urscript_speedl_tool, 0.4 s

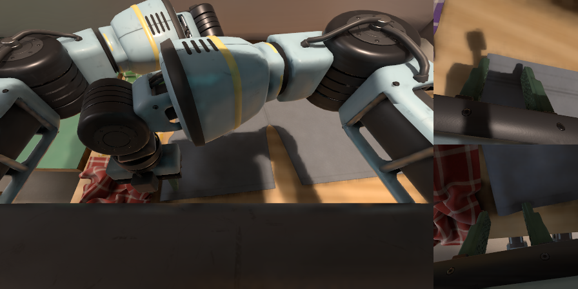R -120 367 92, 0 99 -15, 99 1 11, 44. L -39 371 528, -6 80 60, 100 0 10, 44. Base. Head 0 62. Camera 1214, 0 88 47, 100 0 0

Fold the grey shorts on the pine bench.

speedl(in_tool([0.007, 0.005, 0.046, 0.00, 0.00, 0.00]), a=5) # right
rq_move(153) # right
speedl(in_tool([-0.016, -0.008, 0.044, 0.00, 0.00, 0.00]), a=5) # left
rq_move(153) # left
set_base([0.000, 0.000, 0.000])
set_head([0.00, 0.00])
